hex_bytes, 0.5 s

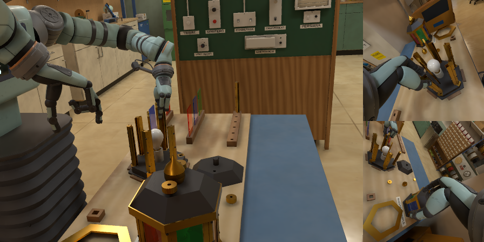R -198 202 569, 0 100 0, 91 0 41, 40, tips 13 3 104, 13 75 105, 5 37 62. L -91 340 968, -21 97 -8, -36 0 93, 0, tips 13 -29 105, 14 -45 106, 6 -38 53. Base. Camera 491, -3 35 94, 100 8 0

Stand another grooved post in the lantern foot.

8008008008008008007FB80080080080080080080080080080080F857800800800FFF7FB86781D7ED7A9821800800800800800800
